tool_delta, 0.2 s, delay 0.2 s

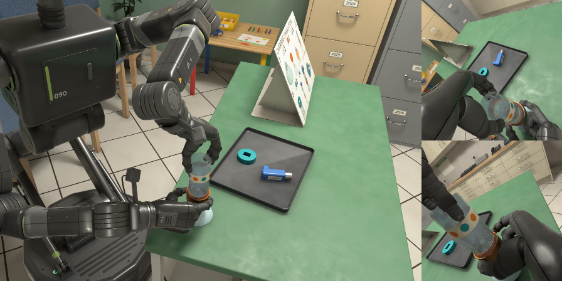R 7 653 627, 40 34 85, 91 0 -42, 34, tips 16 14 124, 16 81 126, 6 45 63, -10 42 56, -22 41 51. L 11 552 636, -1 100 0, -76 -1 -65, 44, tips 15 -16 124, 23 -75 125, 6 -73 125, -10 -43 56, -22 -42 51. Base. Camera 729, 4 61 79, 100 -6 0

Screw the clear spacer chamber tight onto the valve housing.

R500500500500500500485t500523496i502476496m500500500r499500501l500500501 L500500501500500589485t501480496i499509498m500510497r500500500l500500500 B500500500
